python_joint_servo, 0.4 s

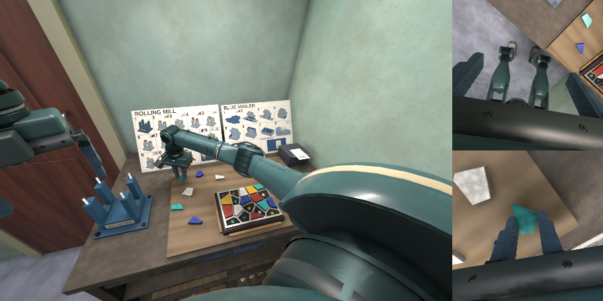R joints 64 24 -57 59 59 -95 -99, 594 -225 56, 1 0 -100, 81 58 1, 27. L joints 112 21 -85 94 -68 101 -104, 415 44 336, 0 0 -100, 0 -100 0, 110. Torso joints 408. Base. Head -41 35. Camera 96 -58 533, 62 -54 -57, -66 -75 0
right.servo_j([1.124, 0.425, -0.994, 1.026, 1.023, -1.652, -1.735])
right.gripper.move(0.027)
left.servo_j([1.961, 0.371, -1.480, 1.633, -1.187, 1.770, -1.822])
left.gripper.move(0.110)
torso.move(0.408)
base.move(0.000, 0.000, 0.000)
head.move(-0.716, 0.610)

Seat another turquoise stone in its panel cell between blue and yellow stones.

right.servo_j([0.971, 0.628, -0.861, 1.444, 1.045, -1.802, -0.871])
right.gripper.move(0.000)
